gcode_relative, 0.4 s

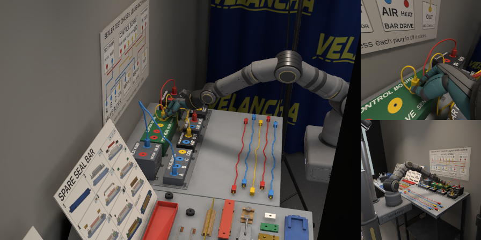R 709 -30 76, 61 33 -72, 45 -89 -3, 1, tips 19 31 103, 13 51 106, 6 38 53. Base. Camera 341 1757 969, 15 -88 -44, -98 -19 3

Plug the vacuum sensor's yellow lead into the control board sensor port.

G91 G1 X0.7 Y1.3 Z-2.8 A-0.1 B0.2 C-15.8 S0.0
